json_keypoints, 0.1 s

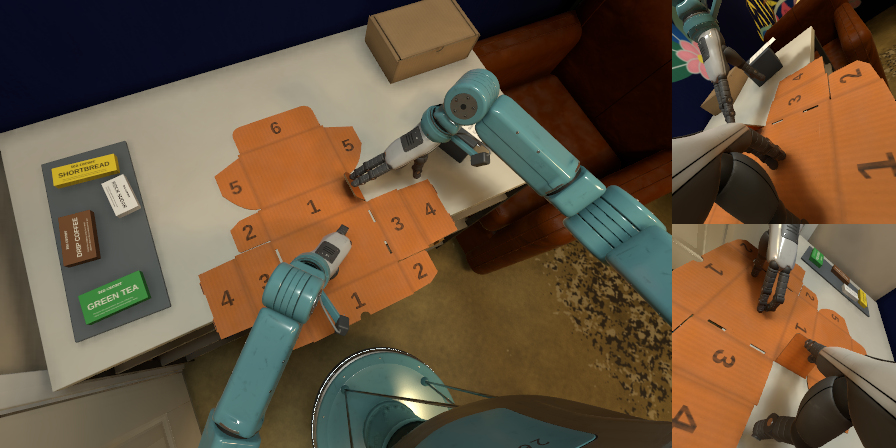R 562 -194 806, -6 -24 -97, 26 93 -25, 96, tips 24 24 125, 28 151 86, 4 153 103. L 460 20 766, 1 0 -100, -57 82 0, 85, tips 15 3 125, 21 -100 126, 4 -95 124. Base. Camera 345 124 1454, 25 -20 -95, -43 -90 8
{"right": {"points": [570.2, -164.8, 922.3, 547.5, -248.3, 820.9, 577.4, -140.1, 791.5], "thumb": [23.7, 23.9, 125.2], "index": [27.8, 151.4, 85.6], "middle": [4.3, 152.7, 102.7]}, "left": {"points": [458.6, 20.4, 886.3, 429.6, 63.6, 766.0, 489.7, -22.6, 766.5], "thumb": [14.5, 2.6, 125.4], "index": [20.6, -99.7, 126.1], "middle": [4.5, -95.3, 124.3]}, "base": [0.0, 0.0, 0.000]}

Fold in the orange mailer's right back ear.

{"right": {"points": [571.6, -142.7, 912.2, 548.9, -226.1, 810.7, 578.6, -117.9, 781.5], "thumb": [23.7, 21.9, 125.8], "index": [28.8, 147.2, 92.0], "middle": [4.4, 153.0, 102.0]}, "left": {"points": [458.8, 21.6, 875.1, 425.9, 68.8, 756.0, 489.6, -22.3, 754.2], "thumb": [15.5, 6.3, 124.6], "index": [20.6, -100.2, 126.2], "middle": [4.1, -99.7, 125.6]}}
